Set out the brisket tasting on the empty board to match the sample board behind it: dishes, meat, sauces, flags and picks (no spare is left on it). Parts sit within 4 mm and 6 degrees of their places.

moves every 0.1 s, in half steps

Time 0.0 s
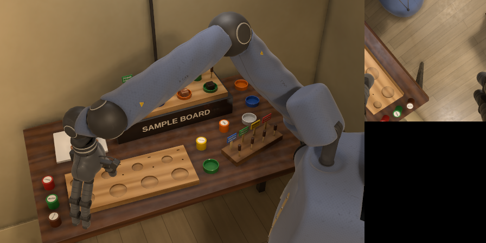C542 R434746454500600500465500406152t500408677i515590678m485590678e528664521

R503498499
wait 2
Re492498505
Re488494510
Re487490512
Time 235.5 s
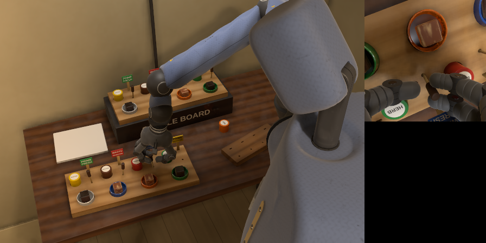C542 R464810546483598511402482512014t500480659i515517660m485517660e569678577

R501500498t500495500i500509500m500509500
R501500498i500504500m500504500
R501500498i500501500m500501500
Ri500499500m500499500
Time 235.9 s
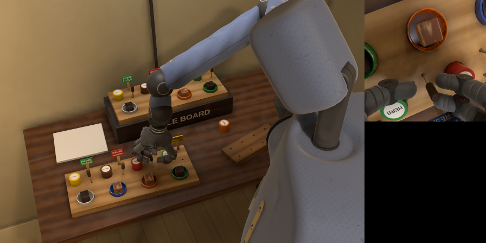C542 R464811546483598511402482512023t500477659i515522660m485522660e568678577

hold
hold
R501476496
R503452497
R509440499500498500500
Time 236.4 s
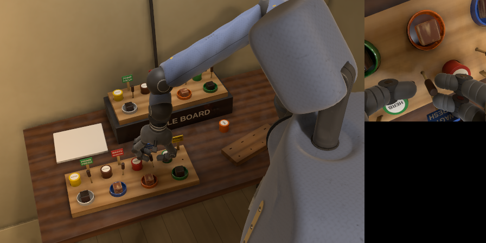C542 R464806546483598511402482512022t500477659i515522660m485522660e570677577

R518442503500494500500
R543454510501492503500
R574470519501490503500
R597480526501490503500
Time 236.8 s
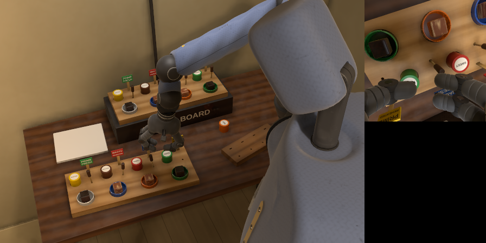C542 R473797549481598511402481506022t500477659i515522660m485522660e584671576

R607486529499490502500
R608490530499488502500
R609494528499488502500
R607496529501490503500e614458459
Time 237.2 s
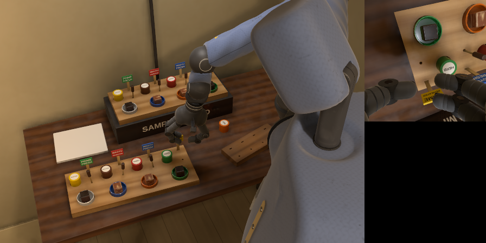C542 R496795556479597509402479498022t500477659i515522660m485522660e609662570

R609496528501490503500
R611496529499490502500
R613498529499490502500
R608498530501490503500e591458445
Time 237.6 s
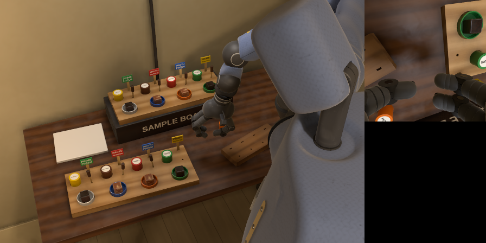C542 R520795564477597508403477491022t500477659i515522660m485522660e632652560

R608498530501490503500e586462442
R607498529499490502500e574462445
R610498531499490502500e568460444
R608498532499490502500e561468446
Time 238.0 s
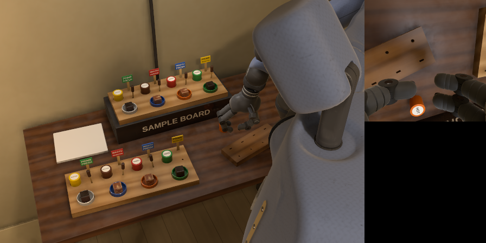C542 R543795571475597506404476483022t500477659i515522660m485522660e649643548

R608498530499488502500
R608500530501488503500
R608500530501490503500
R600502529499490502500e532482465
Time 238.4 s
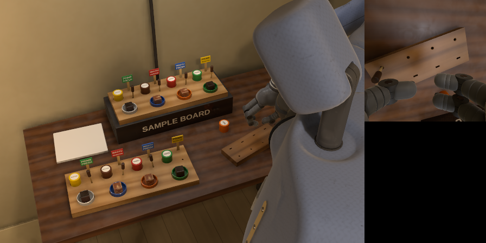C542 R567795578472596504407474475022t500477659i515522660m485522660e660635537

R587504524499490502500
R566508518499492502500
R544510512500496500500
R519506505
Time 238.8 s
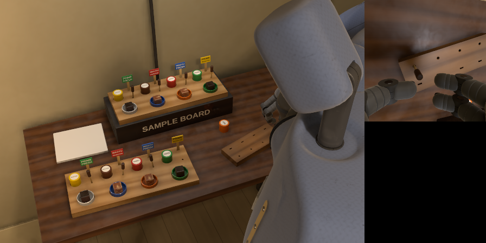C542 R582797583471596501409472470022t500477659i515522660m485522660e664633532

hold
R496496499
hold
hold
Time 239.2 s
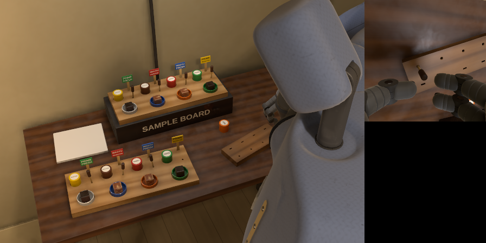C542 R583797583471596502409473470022t500477659i515522660m485522660e664633532

R498498499500498500500
R496506499
R497520497502500501500
R497532497
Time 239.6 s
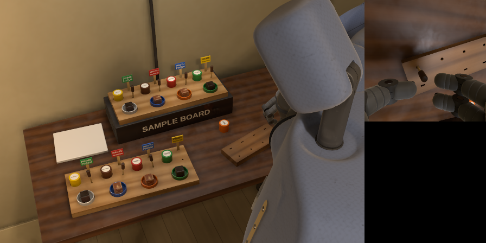C542 R582799583471596502409473469022t500477659i515522660m485522660e663634533

R499538497
R496538499e488532521
R497532497
R499520497
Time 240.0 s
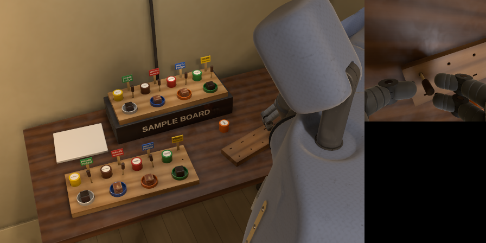C542 R582808583471596502409473469022t500477659i515522660m485522660e661639536

hold
hold
Rt500504500i500496500m500496500
Rt500505500i500495500m500495500
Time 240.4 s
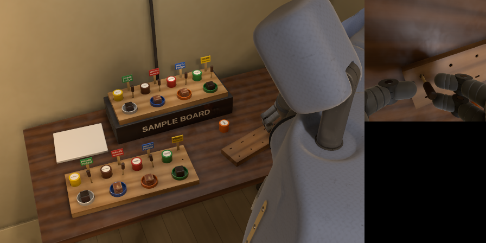C542 R582809583471596502409473469021t500477659i515521660m485521660e661640537

Ri500495500m500495500
Rt500504500i500495500m500495500
Rt500503500i500495500m500495500
Rt500503500i500495500m500495500
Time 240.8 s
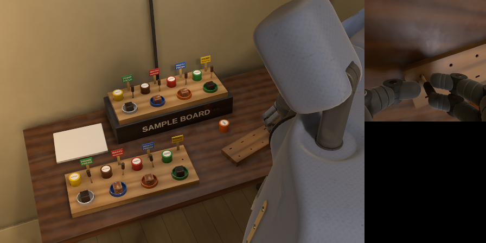C542 R582809583471596502409473469009t500483659i515515660m485515660e661640537

Rt500504500i500495500m500495500
Rt500504500i500495500m500495500
Rt500504500i500495500m500495500
Rt500505500
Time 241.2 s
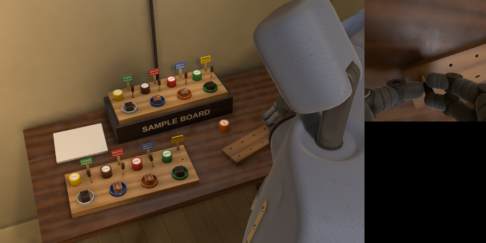C542 R582809583471596502409473469000t500487659i515509660m485509660e661640537

Rt500500499i500500499m500500499
hold
Rt500501498i500498499m500498499
Rt500502499i500498500
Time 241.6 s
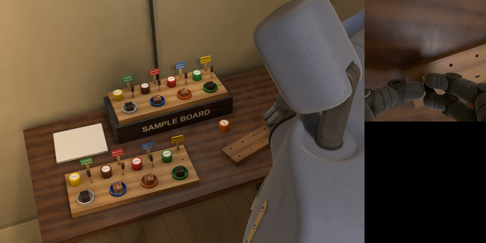C542 R582809583471596502409473469000t500488658i515508659m485508659e661640537

Rt500502500
hold
hold
hold
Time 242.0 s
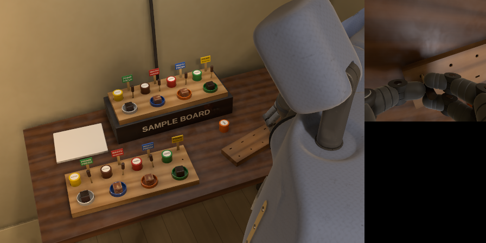C542 R582809583471596502409473469000t500489659i515507660m485507660e661640537

hold
hold
R496498499
hold
hold
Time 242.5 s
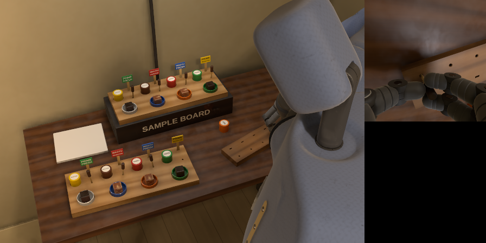C542 R582809583471596502409473469000t500489659i515507660m485507660e661640537

hold
R499478497
R497458497
R489446496
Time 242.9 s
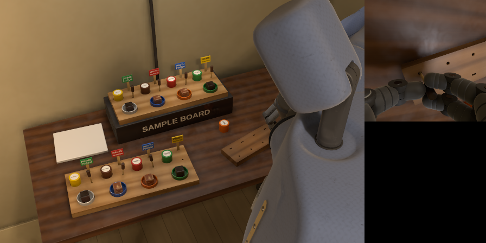C542 R582805583471596502409473469000t500489659i515507660m485507660e662637535

R478450492
R452462486499500497500e493500508
R427476479
R407488476
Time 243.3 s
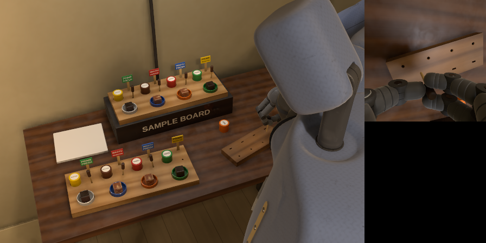C542 R573797580472596502409474469000t500489659i515507660m485507660e661635535

R397494472499498497500
R393496471e452534553
R392498468e451536552
R394500469e442540553
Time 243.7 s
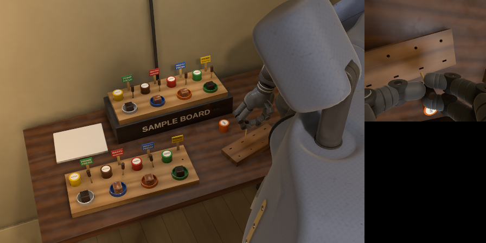C542 R550796574473596501409474469000t500489659i515507660m485507660e652641545

R395504467501500498500e437540555
R394502469e430544555
R396502470e427542554
R396502470498500499500e423544552
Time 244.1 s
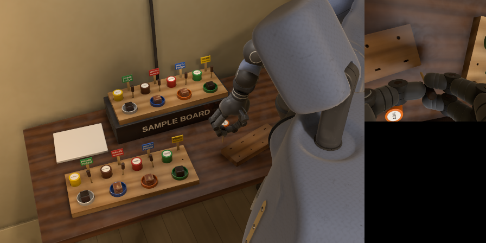C542 R528798567474597501408476469000t500489659i515507660m485507660e638649556

R396504470
R396504470501500498500
R399506468
R404506471
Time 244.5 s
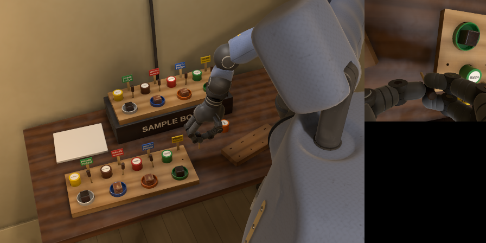C542 R505799561475597501408477469000t500489659i515507660m485507660e619658566

R420508474501500498500
R439508479
R459508485498500499500
R482504491
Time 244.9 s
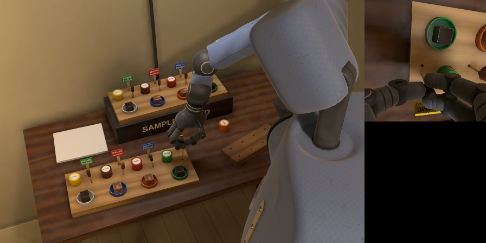C542 R491802557476597500408478469000t500489659i515507660m485507660e606664571

hold
hold
hold
hold
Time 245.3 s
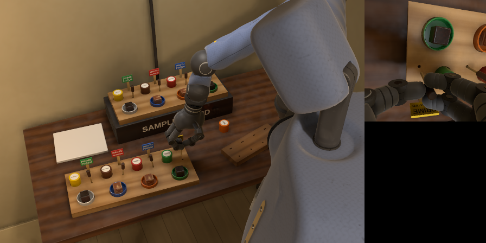C542 R491802556476597500408477469000t500489659i515507660m485507660e605664572

hold
R503496497
hold
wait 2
R504498495
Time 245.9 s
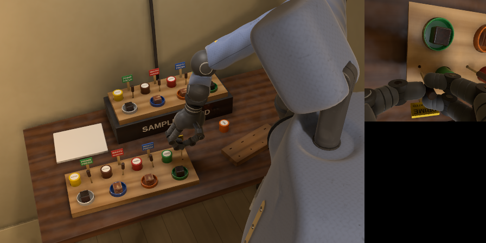C542 R491802556476597500408477469000t500489659i515507660m485507660e605664572

R505500491497500501500
R506502489
R505506491
R504514495
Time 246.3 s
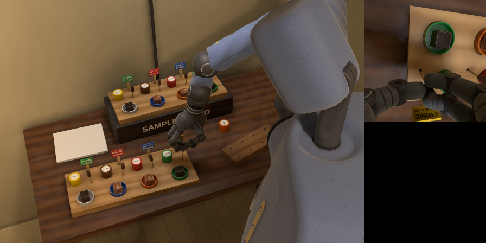C542 R492803555476597499408477469000t500489659i515507660m485507660e605664571

R501520496
R501522496
R501520496
R501512496
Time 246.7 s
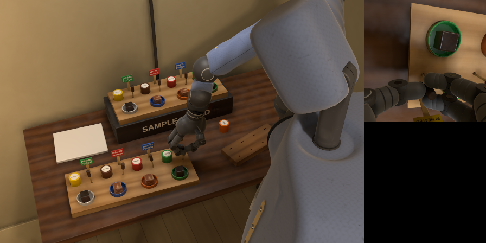C542 R492809555476597499408477469000t500489659i515507660m485507660e603665572

hold
R501496498
hold
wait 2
Rt500500499i500501500m500501500
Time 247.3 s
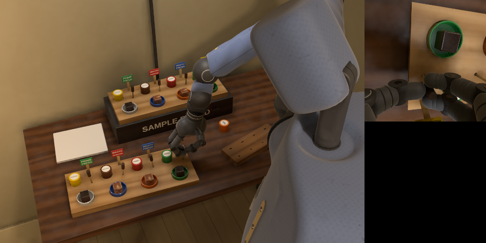C542 R492809555476597499408477469000t500489659i515507660m485507660e603665572

R501498498t500495500i500506500m500507500
R499500497t500490500i500512500m500513500
R500502496t500489500i500513500m500513500
R500502496i500511500m500511500
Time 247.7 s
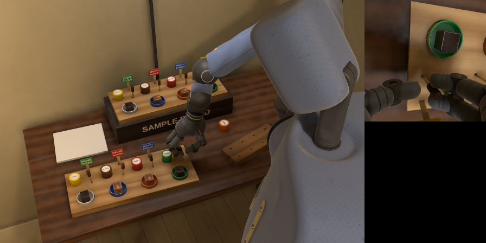C542 R492810555476597499408477469014t500480658i515517660m485517660e602665572

R501500498i500507500
R501500498i500502500m500502500
R501500498
Ri500499500
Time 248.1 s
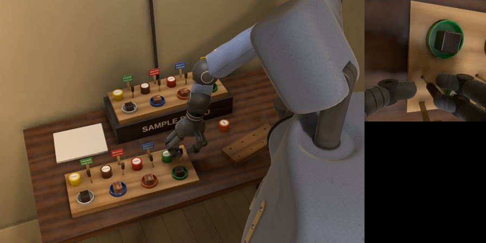C542 R492811555476597499408476469023t500477658i515523660m485522660e602666572

Ri500499500
hold
hold
R501476496
R501460496
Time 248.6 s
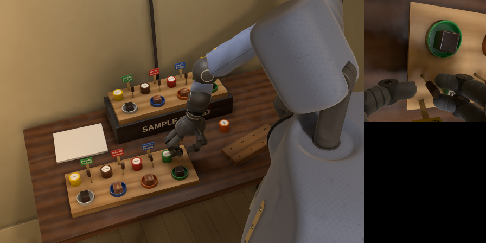C542 R492808555476597499408476469023t500477658i515522660m485522660e603665572

R501468498
R501488496
hold
R501498498
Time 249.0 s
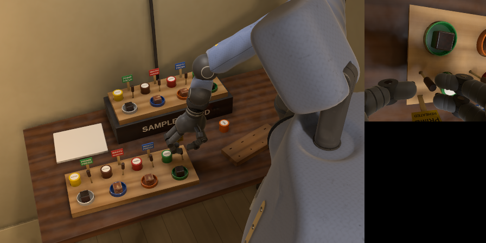C542 R492806555476597499408476469023t500477658i515522660m485522660e604664572

hold
Re495494502
hold
hold
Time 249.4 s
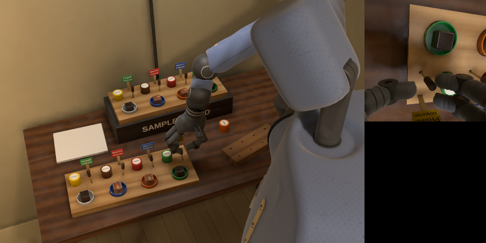C542 R492806555476597499408477469023t500477658i515522660m485522660e604663572

hold
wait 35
R500494496t500497500i500503500m500503500
R500464496501500496500t500488500i500511500m500511500
R501426498502500490500t500485506i500517508m500518509
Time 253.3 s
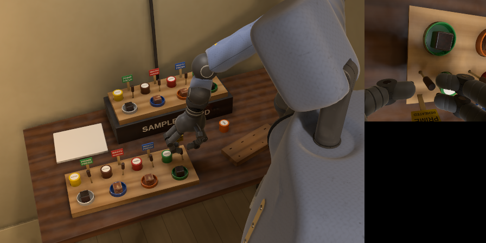C542 R492803555476597499408477469030t500473658i515525660m485525660e604663572

R501400498501500485500t500486509
R500390494501500485500i500509507m500509507
R504392482501500485500t500496504i500504503
R510396467499500485500
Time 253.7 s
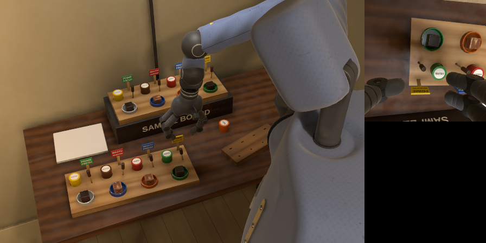C542 R492781553485599500406486469058t500459667i515540668m485540669e605661572

R513410454499502485500t500498501
R517426444502502484500t500500499
R513446449502500484500t500500499
R509464459499498485500e462512509
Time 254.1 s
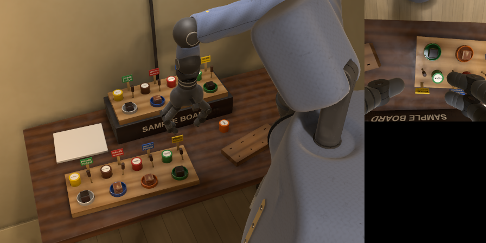C542 R495766543495600501405496469060t500458667i515541669m485541669e600662573

R507480475500500489500e476510506
Re490504503
Re500502500
Re503500499
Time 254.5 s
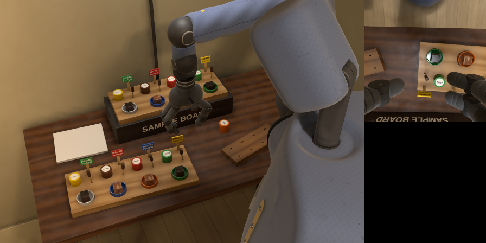C542 R496764541500600501405500469060t500458667i515541669m485541669e596663574

R501496496e503500499
Re504498500
Re505498498
hold
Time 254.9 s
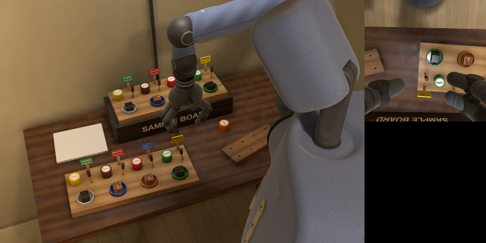C542 R496763540500600501405500469060t500458667i515541669m485541669e596663574

hold
hold
hold
hold
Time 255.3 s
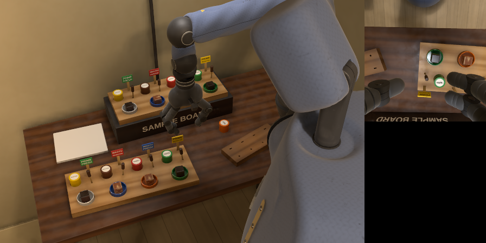C542 R496763540500600501405500469060t500458667i515541669m485541669e596663574

hold
hold
hold
hold
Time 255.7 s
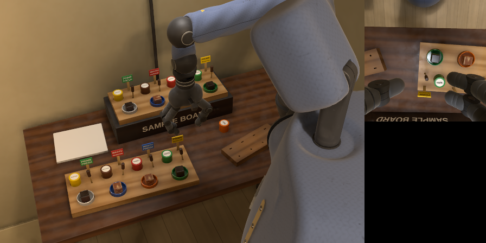C542 R496763540500600501405500469060t500458667i515541669m485541669e596663574

done
